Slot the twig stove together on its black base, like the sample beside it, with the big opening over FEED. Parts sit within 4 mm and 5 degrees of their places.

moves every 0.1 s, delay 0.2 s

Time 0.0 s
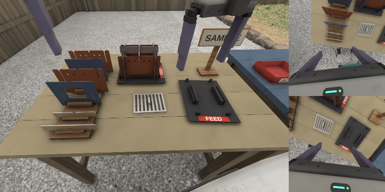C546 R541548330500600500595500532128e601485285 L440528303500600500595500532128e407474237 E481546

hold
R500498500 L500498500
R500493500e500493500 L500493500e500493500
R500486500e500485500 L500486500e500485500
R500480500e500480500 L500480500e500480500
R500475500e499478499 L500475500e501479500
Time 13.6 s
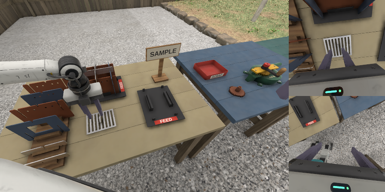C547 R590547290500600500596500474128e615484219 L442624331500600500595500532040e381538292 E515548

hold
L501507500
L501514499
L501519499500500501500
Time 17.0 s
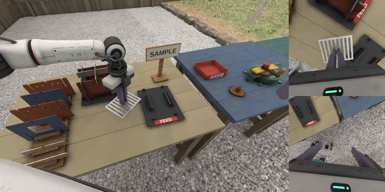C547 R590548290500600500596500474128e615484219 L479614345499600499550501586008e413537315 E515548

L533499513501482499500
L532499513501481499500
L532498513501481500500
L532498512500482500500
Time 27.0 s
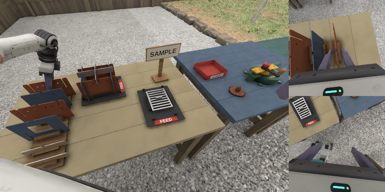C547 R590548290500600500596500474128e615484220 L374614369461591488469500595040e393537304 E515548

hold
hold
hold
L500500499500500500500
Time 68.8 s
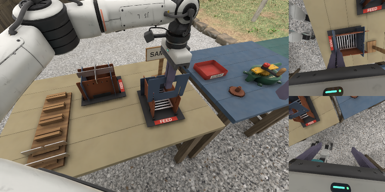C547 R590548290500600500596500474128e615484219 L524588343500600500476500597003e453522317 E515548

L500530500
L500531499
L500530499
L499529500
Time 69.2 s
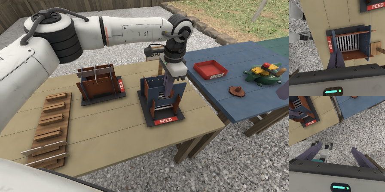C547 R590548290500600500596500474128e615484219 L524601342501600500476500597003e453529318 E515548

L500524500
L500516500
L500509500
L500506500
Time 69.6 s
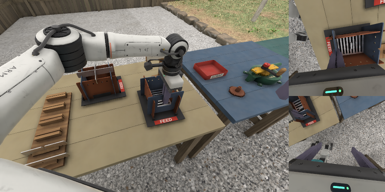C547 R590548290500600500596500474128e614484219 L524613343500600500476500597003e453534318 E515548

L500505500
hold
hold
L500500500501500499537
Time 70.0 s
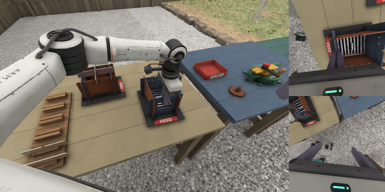C547 R590548290500600500596500474128e615484219 L524615343500600500476500597003e454536318 E515548

hold
L500501500500500500500
hold
hold
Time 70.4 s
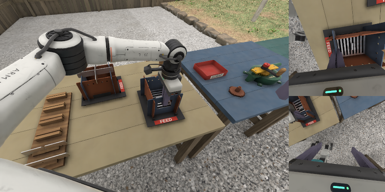C547 R590548290500600500596500474128e615484220 L524615343500600500476500597011e453536318 E515548

hold
L500499500
L500494500
L500487500
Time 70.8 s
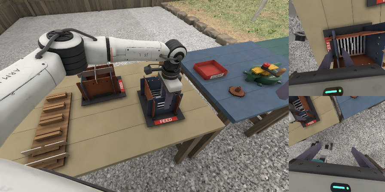C547 R590548290500600500596500474128e615484219 L524615343500600500476500597040e453536318 E515548

L500476500
L498467500
L492460499
L482461497
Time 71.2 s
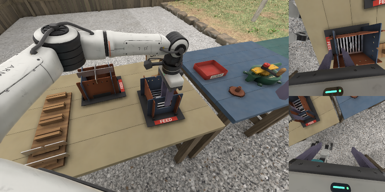C547 R590548290500600500596500474128e615484219 L524605343501600501476500597040e452531318 E515548

L466474494
L453490492500499500500
L448499491
L448501489499499501500
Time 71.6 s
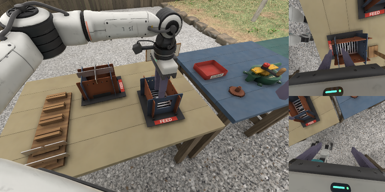C547 R590548290500600500596500474128e615484220 L510594340501600501476499597040e437525319 E515548

L448501488e451498490
L448500487499499501500e451497486
L448500486
L448501485
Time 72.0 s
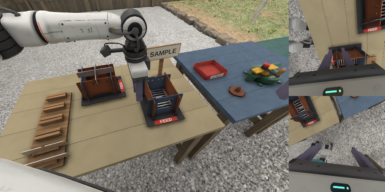C547 R590548290500600500596500474128e615484219 L487594335501600501474499597040e414524314 E515548

L448501485499499501500
L449501484
L450500483
L450500482
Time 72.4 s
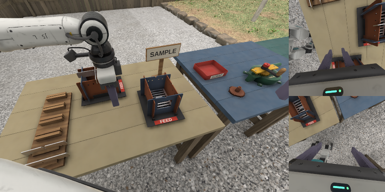C547 R590548290500600500596500474128e615484219 L465594329501600501473499596040e393526303 E515548

L450500480499499501500
L451500479
L452500479500499500500
L452500478
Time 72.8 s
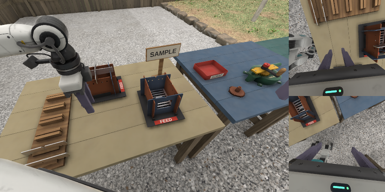C547 R590548290500600500596500474128e615484219 L443594320500600501472500596040e376530286 E515548

L452501477499499501500
L452503477
L453506476499499501500e487515444
L454510475e490517441
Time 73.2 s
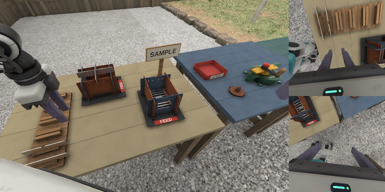C547 R590548290500600500596500474128e615484219 L422594311501600501471500596040e365535262 E515548

L458517475500499501500e496516443
L461524477
L469533482
L478539486
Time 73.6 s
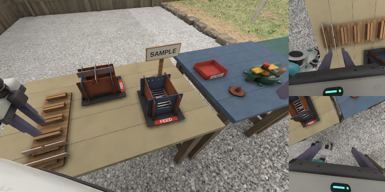C547 R590548290500600500596500474128e615484220 L403601300500600501470499595040e363541237 E515548

L488537492e502501485
L494530497e501502496
L498521500
L500513500
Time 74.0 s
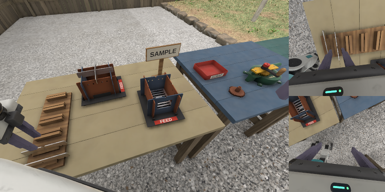C547 R590548290500600500596500474128e615484220 L397617296500600500470500595040e364542229 E515548

L501506500
hold
hold
hold
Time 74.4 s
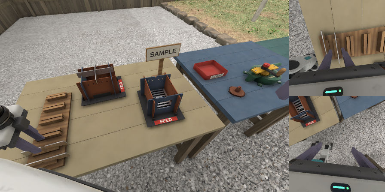C547 R590548290500600500596500474128e615484219 L397621296499600500470500595040e364541230 E515548

hold
L499506500500499500500
L499513501
L499519501
L499520501500500499500
L500516500
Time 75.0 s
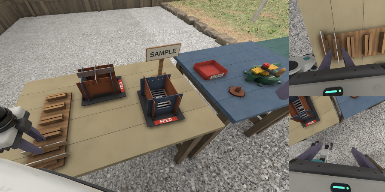C547 R590548290500600500596500474128e615484219 L396626296499600500469500595040e363541231 E515548

L500510500e500502502
L500504500e500502500
Le500501499
hold
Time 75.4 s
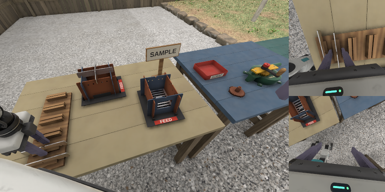C547 R590548290500600500596500474128e615484219 L396631296500600500469500595040e363541232 E515548

L500500500500500500460
hold
hold
hold
hold
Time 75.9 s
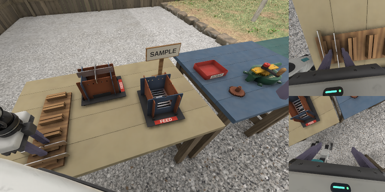C547 R590547290500600500596500474128e614484219 L396630296500600500469500595040e363541232 E515548

hold
hold
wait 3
L500494500
L501486500
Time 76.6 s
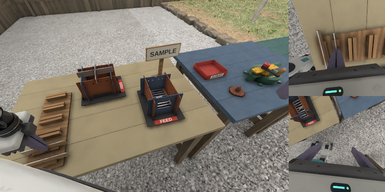C547 R590547290500600500596500474128e614484219 L396630296500600500469500595003e363541232 E515548

L501474501
L503463502e501503494
L509455504e501505504
L516451508e498501515
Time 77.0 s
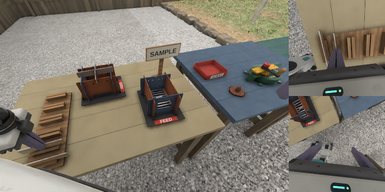C547 R590547290500600500596500474128e615484219 L397622296500600500469500595003e363541230 E515548

L525454513e497498531
L533460517e497496543
L539468521500501500500
L543475523
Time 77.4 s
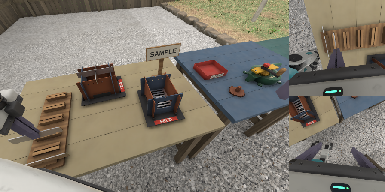C547 R590548290500600500596500474128e615484220 L405602301500600500469500595003e363541242 E515548

L546482524500501500500
L548487525
L549491526500501499500
L549494526
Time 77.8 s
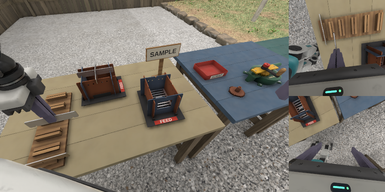C547 R590548290500600500596500474128e615484219 L424592311499600500471500596003e367533268 E515548

L550497526
L550499525501501500500
L549500526e539486543
L549500526501501499500
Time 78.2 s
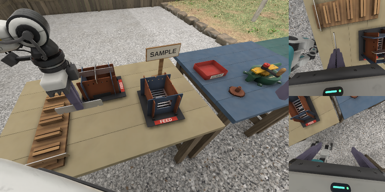C547 R590548290500600500596500474128e615484219 L446590322500600499471501596003e381527292 E515548

L549499527501501499500
L549499526
L549499526501501499500
L549500526
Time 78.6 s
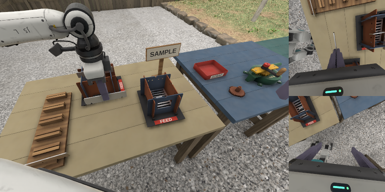C547 R590547290500600500596500474128e615484219 L468590333499600499473500596003e401523308 E515548

L549500527501501500500
L549500527501501500500
L549500527
L548499527501501499500
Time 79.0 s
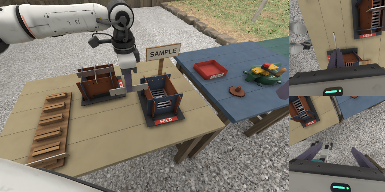C547 R590547290500600500596500474128e614484219 L489590344499600499474500596003e424523317 E515548

L547499526
L545501525501501500500
L536506521
L524510515502501500500
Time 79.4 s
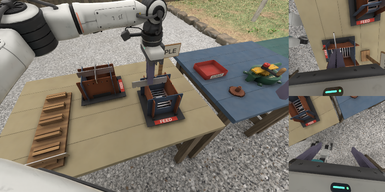C547 R590547290500600500596500474128e614484219 L511590355500600499474501597003e449524318 E515548

L511512509
L502511504
hold
L498502501
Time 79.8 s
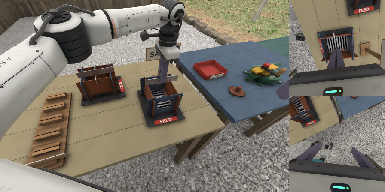C547 R590548290500600500596500474128e614484219 L520594360499600500475500597003e459527317 E515548

hold
hold
L499501501
L498504502499501499500
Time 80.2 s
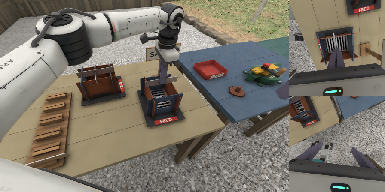C547 R590548290500600500596500474128e614484219 L520595360499600500475499597003e459528317 E515548

L498507502
L499509501
L500510500
L500510500
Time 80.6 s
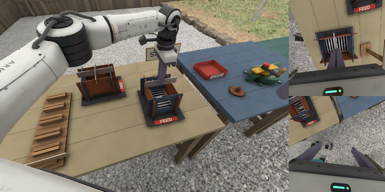C547 R590548290500600500596500474128e615484219 L519598361500600499476501597003e458529317 E515548

L500507500
L500505500
hold
hold
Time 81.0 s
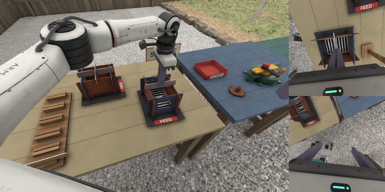C547 R590548290500600500596500474128e615484219 L519602361500600499476501597003e458531317 E515548

hold
L500500501500500500537
hold
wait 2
L500500499
